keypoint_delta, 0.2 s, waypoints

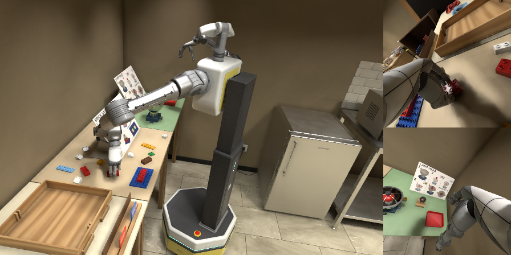R 13 480 2015, 0 100 0, -87 0 49, 104, tips 9 -10 133, 25 112 135, 7 113 135, -11 113 131. L -333 932 1090, 1 100 0, -29 0 96, 26, tips 15 -28 134, 25 -70 135, 8 -69 135, -11 -45 61. Base. Camera 951, 5 48 88, 99 -11 0

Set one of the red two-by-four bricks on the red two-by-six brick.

R500500500500500500500500500 L500500500504500486496500514t503470490i498514495m498515493r500498499 B500500500
